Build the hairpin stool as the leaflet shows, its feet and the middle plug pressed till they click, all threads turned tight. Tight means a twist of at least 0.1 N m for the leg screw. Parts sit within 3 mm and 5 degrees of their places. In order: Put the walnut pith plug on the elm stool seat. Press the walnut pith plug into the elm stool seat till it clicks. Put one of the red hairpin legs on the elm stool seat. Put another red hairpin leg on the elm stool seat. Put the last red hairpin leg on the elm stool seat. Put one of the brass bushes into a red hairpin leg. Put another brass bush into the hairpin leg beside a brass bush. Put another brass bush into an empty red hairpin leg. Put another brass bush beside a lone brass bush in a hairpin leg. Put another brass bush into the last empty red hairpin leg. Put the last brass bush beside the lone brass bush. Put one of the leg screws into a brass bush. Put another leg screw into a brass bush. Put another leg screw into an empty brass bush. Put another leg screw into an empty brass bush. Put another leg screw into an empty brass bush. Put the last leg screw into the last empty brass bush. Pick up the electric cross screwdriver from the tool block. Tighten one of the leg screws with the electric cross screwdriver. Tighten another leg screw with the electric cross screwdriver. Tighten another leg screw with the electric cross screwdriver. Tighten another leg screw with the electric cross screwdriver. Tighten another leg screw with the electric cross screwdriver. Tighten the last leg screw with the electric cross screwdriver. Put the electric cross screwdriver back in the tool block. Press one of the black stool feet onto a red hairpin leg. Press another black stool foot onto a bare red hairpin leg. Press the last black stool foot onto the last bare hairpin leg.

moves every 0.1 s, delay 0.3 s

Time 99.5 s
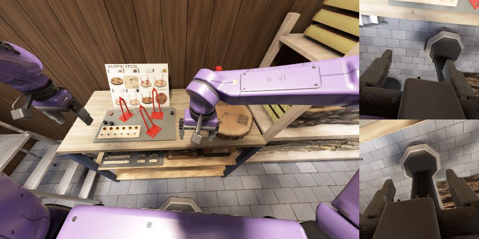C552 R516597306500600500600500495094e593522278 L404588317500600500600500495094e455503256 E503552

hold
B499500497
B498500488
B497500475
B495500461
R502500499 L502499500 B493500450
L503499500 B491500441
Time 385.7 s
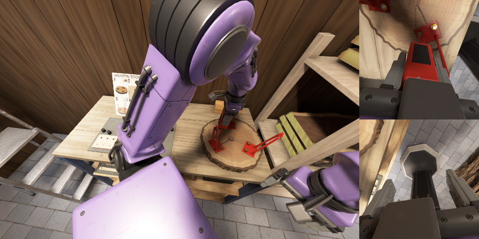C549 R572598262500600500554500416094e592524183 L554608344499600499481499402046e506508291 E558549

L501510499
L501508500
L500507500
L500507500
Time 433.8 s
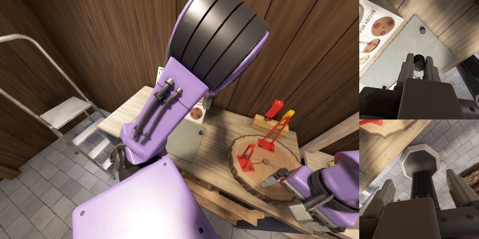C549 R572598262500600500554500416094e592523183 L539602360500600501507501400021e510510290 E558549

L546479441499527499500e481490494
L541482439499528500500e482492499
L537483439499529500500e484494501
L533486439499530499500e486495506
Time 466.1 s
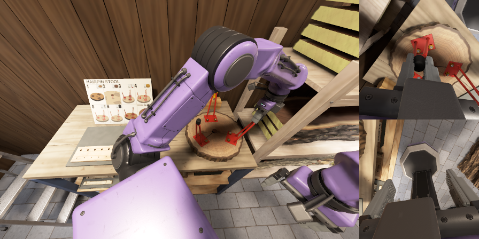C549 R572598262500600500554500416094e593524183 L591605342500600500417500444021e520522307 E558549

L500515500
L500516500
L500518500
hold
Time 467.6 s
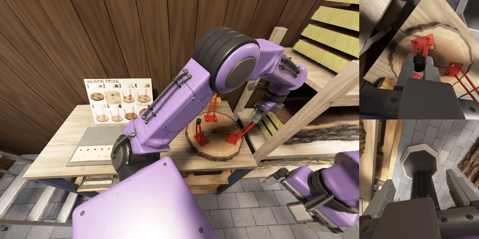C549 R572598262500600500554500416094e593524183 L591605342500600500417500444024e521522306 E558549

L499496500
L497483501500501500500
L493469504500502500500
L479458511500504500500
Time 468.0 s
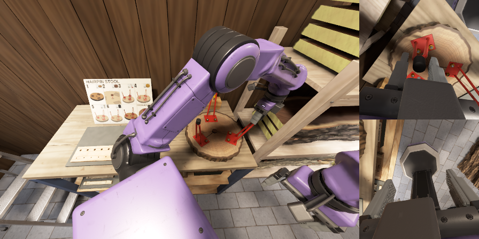C549 R572598262500600500554500416094e592523183 L590606342500600500417500444038e521522306 E558549

L463456518500507500520
L450458525500509500500
L444461529500511500511
L440465531500512500500e453479506
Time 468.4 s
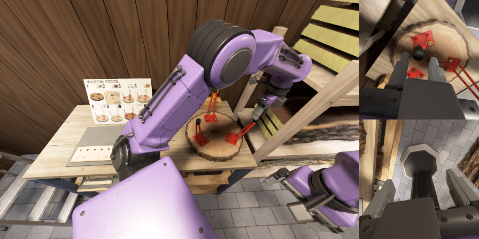C549 R572598262500600500554500416094e592523183 L586595345500600500415500447038e513516306 E558549

L439468532500512501500
L440472530500512501500
L442474529500512501500
L443478529500511501500
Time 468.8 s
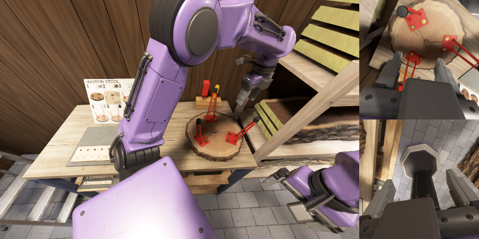C549 R572598262500600500554500416094e593524183 L567581354501600500409501458061e497508308 E558549

L444481529500511501500e473493496
L445484529500510501500e495491479
L448486527500510501500e509491471
L451487525501510500500e511495477
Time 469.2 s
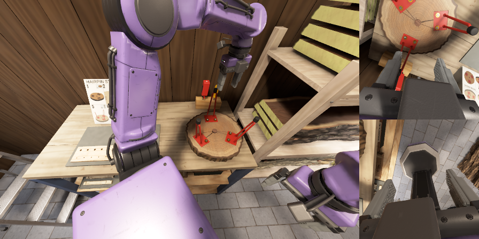C549 R572598262500600500554500416094e593523183 L546572365500600500404500471061e482505311 E558549

L455491523501509500500e506498487
L461495520501508500500e502499495
L468498516500506501500
L480500510500504501500e500500501
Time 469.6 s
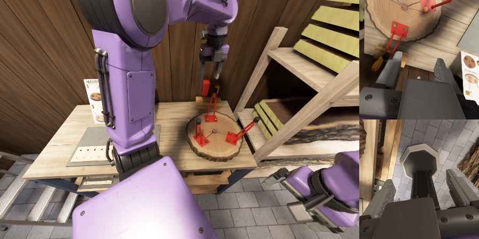C549 R572598262500600500554500416094e592524183 L528567374500600500401500484061e484503303 E558549

hold
hold
hold
hold
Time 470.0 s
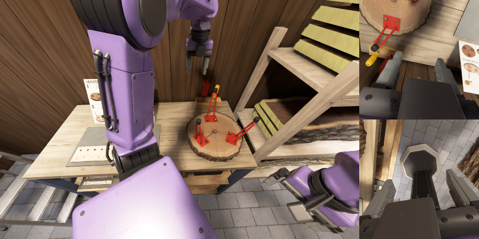C549 R572598262500600500554500416094e593524182 L518567379500600500400500491061e484503302 E558549

hold
hold
hold
hold
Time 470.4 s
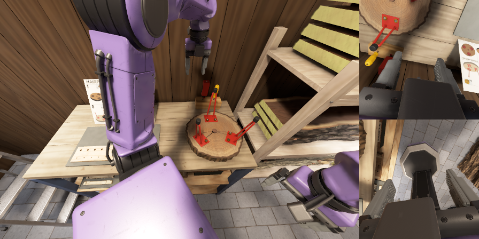C549 R572598262500600500554500416094e592523183 L518567379500600500400500491061e484503303 E558549

hold
hold
hold
hold
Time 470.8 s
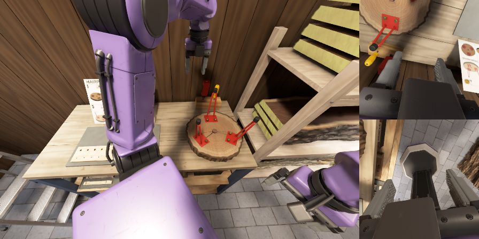C549 R572598262500600500554500416094e593523183 L518567379500600500400500491061e484503302 E558549

hold
hold
hold
hold
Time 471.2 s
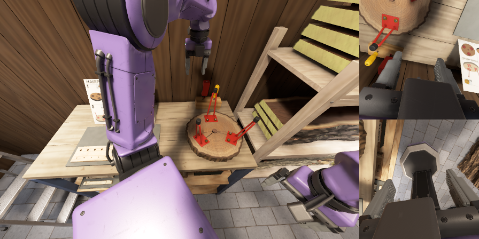C549 R572598262500600500554500416094e593523183 L518567379500600500400500491061e484503302 E558549

hold
hold
hold
hold
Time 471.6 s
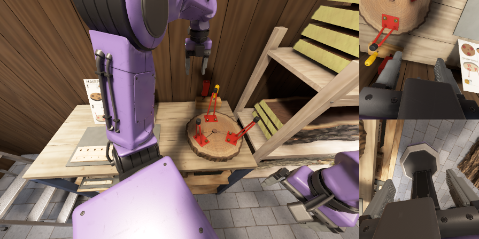C549 R572598262500600500554500416094e593523183 L518567379500600500400500491061e484503302 E558549

done
